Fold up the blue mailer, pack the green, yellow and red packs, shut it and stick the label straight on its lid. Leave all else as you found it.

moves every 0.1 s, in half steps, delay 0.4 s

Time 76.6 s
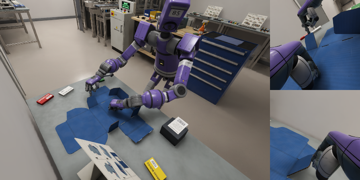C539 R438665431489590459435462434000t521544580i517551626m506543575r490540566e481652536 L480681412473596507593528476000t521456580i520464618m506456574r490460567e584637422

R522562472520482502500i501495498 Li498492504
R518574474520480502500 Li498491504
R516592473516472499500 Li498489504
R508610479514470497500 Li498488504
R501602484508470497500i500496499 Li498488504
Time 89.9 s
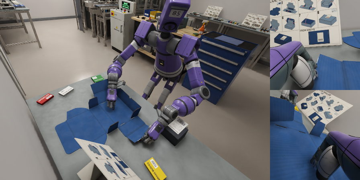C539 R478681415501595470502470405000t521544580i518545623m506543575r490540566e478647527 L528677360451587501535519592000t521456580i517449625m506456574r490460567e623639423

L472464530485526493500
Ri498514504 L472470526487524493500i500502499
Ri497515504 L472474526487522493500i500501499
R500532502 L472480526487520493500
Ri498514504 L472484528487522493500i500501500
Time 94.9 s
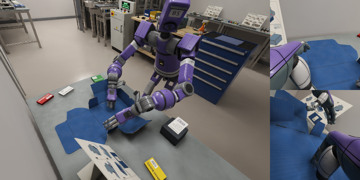C539 R478681415501595470502470405000t521544580i518545623m506543575r490540566e478647527 L486662380458581541571501570096t515536606i521371607m504369608r487369604e588628415

Ri498511503 L532500524502502498500
L536476523506506496500e549492486
Ri498511503 L534466523507506491500
Ri498512503 L532464527507506485500m500503502
L529470532506502479500i498504503m502504502
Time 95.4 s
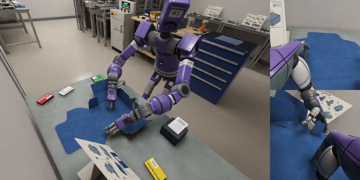C539 R478681415501595470502470405000t521544580i518545624m506543575r490540566e478647527 L486675382454577544566496575096t515536606i521370607m504369608r487369604e588634419

L529476536504498474500i497505504m502507504
L531486536498496470500m502510506
Ri498513503 L533500537494498470500i497504503m500513507
L531510538492500477500i496504503m502512506
Ri498514504 L531520536491500483500i495505503m503510505
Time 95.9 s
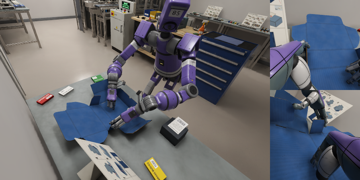C539 R478681415501595470502470405000t521544580i518545624m506543575r490540566e478647527 L495666390463579549567487573096t515536606i523368605m503363604r487369604e598630415

L531530534493502487500i494505503
Ri497514504 L528536530497502488500i493505503m504507503
Ri497514503 L520538522501500490500m505507503
Ri498513503 L509530509503500492500i492503501
Ri498514504 Li492501500m506506503
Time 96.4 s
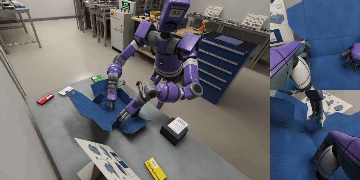C539 R478681416501595470502470405000t521544580i518546624m506543575r490540566e478647527 L504664399478589540562481576096t515536606i525369606m502370608r487369604e603627413

Ri498512504 L500516500i492499499
Ri497514504 Li492498498m507505503
Ri498511503 Li491497498m508505504
Li491497497
R500532498 L498516500510502499500m509505504
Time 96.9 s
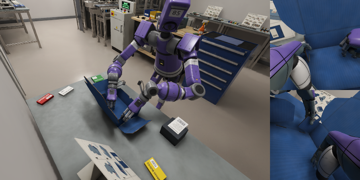C539 R478680416501595470502470405000t521544580i517548624m506543575r490540566e478647527 L508668403482592535561482577096t515536606i523375610m501371608r487369604e607629414

Ri498513503 L502520502514502503500i491498497
L504524504516502503500i491498497m510505504
L507526507516502501500i491498497m511506504
Ri498513504 L507528509512504497500i490498497
Ri498510503 L507528511507504493500i490497497m512509505
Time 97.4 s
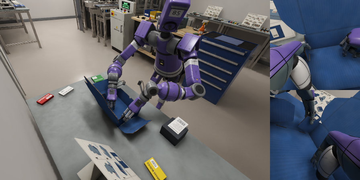C539 R478680416501595470502470405000t521544580i517547624m506543575r490540566e478647527 L509669403481592535561482578096t515536606i522372609m501370608r487369604e607629414

Ri498509503 L505526510505502492500i490497496m513511505
hold
Ri498508503 Li490497496m513514507
Ri499507503 Lm513515507
Ri499505502 Lm513517508
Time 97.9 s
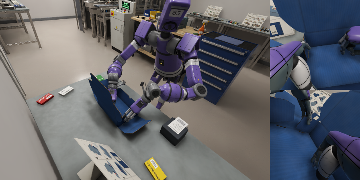C539 R478680416501595470502470405000t521544580i517548624m506543575r490540566e478647527 L511671405478590537561483577096t515536606i522371608m501365606r487369604e611630415

R500510500i499503501 Li490496496m514518508
R500468500504498500500 Lm514519508
R506426502 Lm514520509
R517402509500498500500i500501500
R536416521500498500500i500499500e479480508 Lm511520508
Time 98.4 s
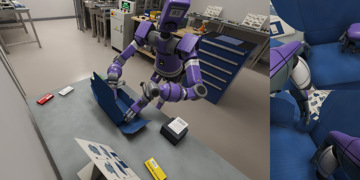C539 R478680415501595470502470405000t521544580i517546624m506543575r490540566e478647527 L511671405479591536560483578096t515536606i521371608m502365605r487369604e611631415

R561440533500496500500i500498500 Li491496495e496496496
R578460542498496500500 Lm510521508
R584472547i500499500
R586488549500496498500 Lm509522508
R584506547 Lt499499500
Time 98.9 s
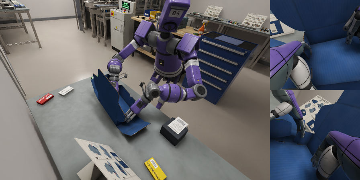C539 R483663418501596471503471404000t521544580i517549625m506543575r490540566e473642527 L511672405480590538561481577096t515537606i521371608m505367607r487369604e611631415

R569534539500496500500 Lm509523508
R542570523498496500500 L498512504506502498500i491494494m508523508
R506570502
R481536484 Lm508523508
R466510473 L498518506500498500500m508524508
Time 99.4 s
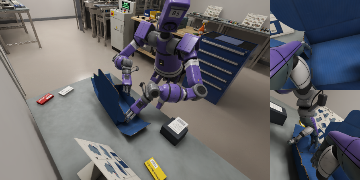C539 R505657431502595470506470405000t521544580i517547624m506543575r490540566e477648533 L511672405480590538561481577096t515537606i521371608m505367607r487369604e611630415

R466502473 L497526508488494505500t500499501
R476502480 L493532511479490510500i491493493m508523508
Ri500503501 L491534511477488514500t501500500m508523508
R495490514 L493530509483490511500t500501500i492494493m508521508
R492464547 L496520506495496506500
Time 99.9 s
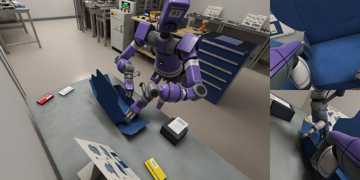C539 R506668431502595469508469405000t521544580i518546624m506543574r490540566e480651537 L511672405480591536561483578096t515536606i520371608m505369607r487369604e611630415

R477448568i499502501 Lm507518507
R456448572498500498500i499501500 L500510502i491494494m507515506
R441456569 Lm506509503
R435458565 Li491496496m506506502
R429458562500498500500i500499500 Li491497497m506504502
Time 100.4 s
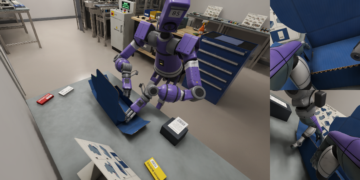C539 R503665433503595469508469405000t521544580i518547624m506543575r490540566e477649539 L508677406468593516555505583096t515537606i521371607m505375610r487369604e613637419

R424462554i500500501e468424575 Lt500499500m505501501
R419464543498500500500 Li491498498m505500500
R412464527 Lm505498499
R407466518 Li491499499m505497499
R401464514 Li491500499m505495498
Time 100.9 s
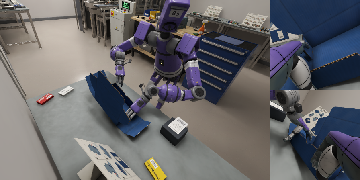C539 R487652451503595468508467406000t521544580i517548624m506543575r490540566e466635559 L509677406468593517555504583096t515537606i521368605m506380613r487369604e614636419

R425474510498500498500 Li491501500m505495498
R466488505 Li492503501m504494497
R492498501 Li492505502m504494497
Li492506503m504494497
R500502498 Li493506503m504495497
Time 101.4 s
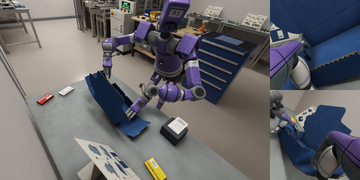C539 R463642459503594467508466406000t521544580i517547624m506543575r490540566e461619570 L509678406468593517555504583096t515536606i521366604m506376611r487369604e614636420

Li493506504m504496498
Li494505503
Li495505503
Lt500501500i496503501
Lm505502502
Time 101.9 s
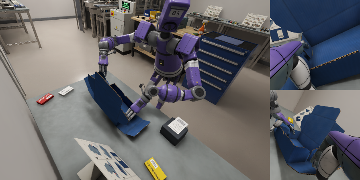C539 R458640459503594466508465407000t521544580i517547624m506543575r490540566e461618570 L509678406468593517555504584096t515536606i519368605m505370608r487369604e614636420

Li497499499m505504503
R514510473502500500500 Li498498499m505505503
R531522437504500500500 Lt499500500i498497498m504506504
R543528414506500500500 Lt498499500i498497498m504507504
R545528410506500500500 Lt500499500i499497498m504508505
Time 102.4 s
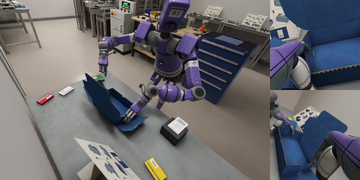C539 R459640459503594466508465406000t521544580i517547624m506543575r490540566e461618570 L509678406468593517555504584096t515537606i518374609m504365605r487369604e614637420

R545532412504500500500 Lt500499500i499496497m504509505
R543534414504500500500 Lt501500500m503510505
R536550425506500498500 Lt501500500i498496497m503510505
R531570437 Li498496497m503511506
R520586454504500500500 Lt501500500i498496496m502511506
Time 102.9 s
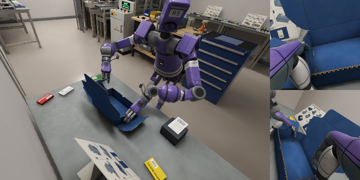C539 R467645443504595469508469405000t521544580i517547624m506543575r490540566e461628552 L509678406468593516554504584096t514536606i519372609m505365606r487369604e614637420

R515596465504498500500 Li498496496m502512506
R510596475504500500500 Lm502512506
R505594484504500500500 Lt501500500
R501580492504500500500 Li497496497m503512506
R500556498
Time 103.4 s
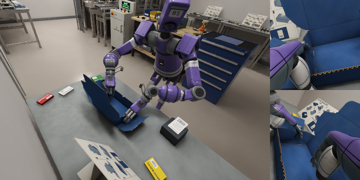C539 R477661425506596474508474404000t521544580i517547624m506543575r490540566e468637533 L509678406468593516555504584096t515536606i521371608m505367606r487369604e614637420

R500534500 L495502506504494498500
R500534506504500500500i499502501 L485500511508486495500m503512505
L477498514509482493500i495496496
Ri499503501 L475498516511482489500
Ri499505502 L475500516513480489500i495497497
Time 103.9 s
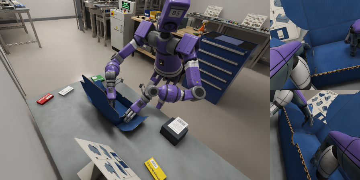C539 R478681420507597476508475403000t521544580i518545623m506543575r490540566e473643529 L509678406468593516555504584096t516537606i522370607m504368608r487369604e614636420

L473502516511476489500i495497497m504513506
Ri499506502 L473508514505476492500
L475514514499478492500t500499500i494497497
Ri499506502 L485516507500484494500m505514506e466506507
Ri499507502 L490512503t500499501m505515507
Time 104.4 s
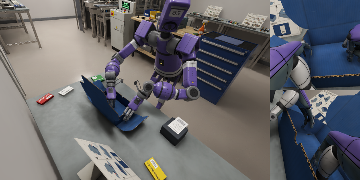C539 R478680420507597475508475404000t521544580i518545623m506543575r490540566e474643529 L504676410470594518541496591096t515537606i522370607m503368607r487369604e604639421

Ri499508502
hold
Lt502499501
Ri499506502 L496508500508498499500m505515506
Ri499507502 L496506500514498503500t503500500
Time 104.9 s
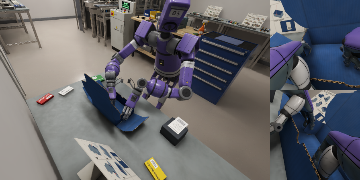C539 R478680420507597475508475404000t521544580i518545624m506543575r490540566e473643529 L500677412472595512526496597096t513537605i522370607m503368607r487369604e595642423

Ri498508503 L496506502516496505500i494496496
R500532504 L498506504514496505500t503500501m506516507
R498504504 L498508504512498503500i493496496
R496464504502498502500e482480503 Lm507518508
R494422500498496502500i499507502 Lm507519508
